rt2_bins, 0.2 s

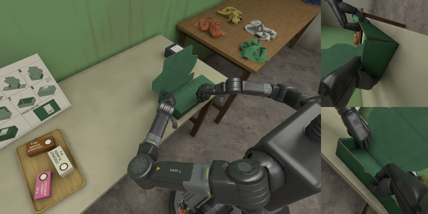R 465 -109 827, 10 5 -99, 90 41 11, 0, tips 18 37 124, 22 51 126, 5 47 124, -13 47 122, -28 49 110. L 559 84 806, 63 7 -77, -13 99 -2, 4, tips 13 -41 123, 21 -60 124, 4 -60 125, -13 -61 121, -28 -60 109. Base. Camera 62 534 1644, 46 -40 -79, -55 -83 10

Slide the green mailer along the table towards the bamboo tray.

0 128 133 133 127 128 126 254 128 128 128 128 128 128 128 128 128 128 128 128 128 128 128 130 132 135 128 128 125 255 128 128 128 128 128 128 128 128 128 128 128 128 128 128 128 128 128 128
